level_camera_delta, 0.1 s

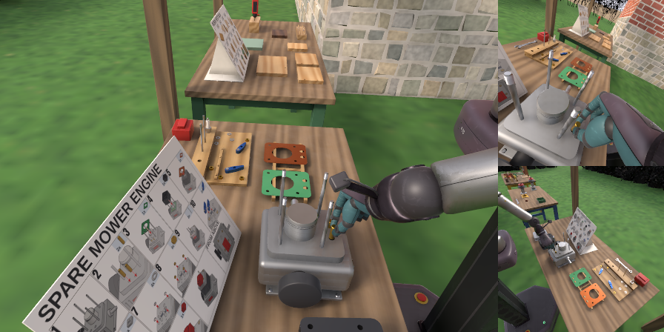R 192 495 475, -25 97 2, 7 -1 100, 1, tips 15 35 124, 16 57 125, 6 44 65, -10 42 58, -21 41 52. Base. Camera 628, 1 59 81, 100 -3 0

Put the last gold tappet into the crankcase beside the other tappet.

R500505500t502509498i501492497m500500501r500500500l500500500 B500500500
